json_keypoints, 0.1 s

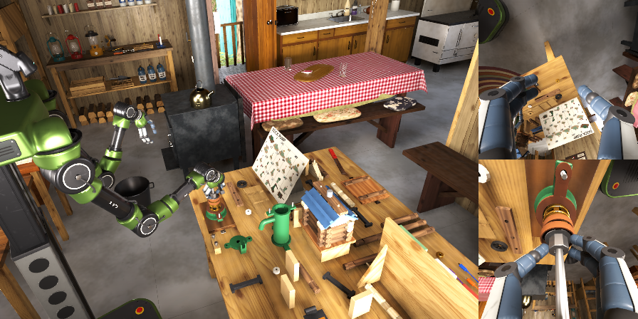R 654 -4 158, 0 38 -92, -100 2 0, 30, tips 0 -22 145, 12 26 148, -12 23 147. L 519 372 375, 29 0 -96, 69 69 21, 62, tips 0 40 145, 12 -39 146, -12 -39 147. Base. Camera 77 -1214 1190, 44 72 -54, 83 -56 -7
{"right": {"points": [653.2, -50.5, 268.5, 678.7, -4.8, 157.6, 628.5, -3.8, 157.9], "thumb": [0.0, -22.4, 145.4], "index": [11.5, 26.4, 147.5], "middle": [-11.5, 23.5, 146.8]}, "left": {"points": [484.5, 372.1, 489.4, 547.6, 399.9, 383.0, 491.1, 343.2, 366.1], "thumb": [0.0, 39.9, 145.3], "index": [11.5, -39.2, 146.4], "middle": [-11.5, -38.7, 146.6]}, "base": [0.0, 0.0, 0.000]}

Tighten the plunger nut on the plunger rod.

{"right": {"points": [647.5, -49.8, 267.5, 677.6, -6.7, 156.9, 630.0, -0.3, 156.9], "thumb": [0.0, -23.4, 145.4], "index": [11.5, 26.8, 146.7], "middle": [-11.5, 18.9, 146.8]}, "left": {"points": [484.8, 372.2, 489.2, 548.2, 400.3, 382.9, 491.1, 343.0, 365.9], "thumb": [0.0, 40.2, 145.3], "index": [11.5, -39.2, 146.2], "middle": [-11.5, -39.2, 146.5]}, "base": [0.0, 0.1, 0.000]}
